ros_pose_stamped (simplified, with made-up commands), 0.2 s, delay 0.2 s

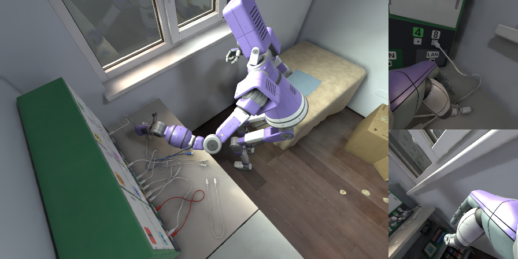R 278 -282 127, 22 91 -36, 97 -24 0, 13, tips 15 27 124, 15 66 125, 6 44 74, -10 41 66. L 701 356 73, 45 -62 -64, -81 -59 1, 12, tips 15 -28 125, 15 -66 125, 7 -44 74, -10 -40 66. Base. Camera 135 865 1006, 22 -50 -84, -95 -29 -7
right_pose: {position: {x: 0.2778, y: -0.2816, z: 0.1272}, orientation: {x: -0.649, y: -0.507, z: -0.446, w: 0.350}}
right_gripper: {position: 0.0126}
right_thumb: {thumb_x: 0.0150, thumb_y: 0.0273, thumb_z: 0.1244}
right_index: {index_x: 0.0150, index_y: 0.0662, index_z: 0.1250}
right_middle: {middle_x: 0.0061, middle_y: 0.0437, middle_z: 0.0745}
right_ring: {ring_x: -0.0104, ring_y: 0.0406, ring_z: 0.0661}
left_pose: {position: {x: 0.7009, y: 0.3557, z: 0.0731}, orientation: {x: 0.809, y: -0.410, z: 0.374, w: 0.194}}
left_gripper: {position: 0.0122}
left_thumb: {thumb_x: 0.0151, thumb_y: -0.0277, thumb_z: 0.1246}
left_index: {index_x: 0.0149, index_y: -0.0658, index_z: 0.1251}
left_middle: {middle_x: 0.0067, middle_y: -0.0438, middle_z: 0.0738}
left_ring: {ring_x: -0.0101, ring_y: -0.0402, ring_z: 0.0662}
base: {forward: 0.0000, left: 0.0000, turn_left: 0.000}

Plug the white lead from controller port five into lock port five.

right_pose: {position: {x: 0.2776, y: -0.2818, z: 0.1272}, orientation: {x: -0.649, y: -0.507, z: -0.446, w: 0.350}}
right_gripper: {position: 0.0121}
right_thumb: {thumb_x: 0.0148, thumb_y: 0.0271, thumb_z: 0.1238}
right_index: {index_x: 0.0151, index_y: 0.0666, index_z: 0.1251}
right_middle: {middle_x: 0.0057, middle_y: 0.0431, middle_z: 0.0741}
right_ring: {ring_x: -0.0104, ring_y: 0.0406, ring_z: 0.0662}
left_pose: {position: {x: 0.7131, y: 0.3502, z: 0.0488}, orientation: {x: 0.806, y: -0.413, z: 0.376, w: 0.195}}
left_gripper: {position: 0.0123}
left_thumb: {thumb_x: 0.0154, thumb_y: -0.0277, thumb_z: 0.1248}
left_index: {index_x: 0.0148, index_y: -0.0663, index_z: 0.1256}
left_ring: {ring_x: -0.0101, ring_y: -0.0402, ring_z: 0.0665}
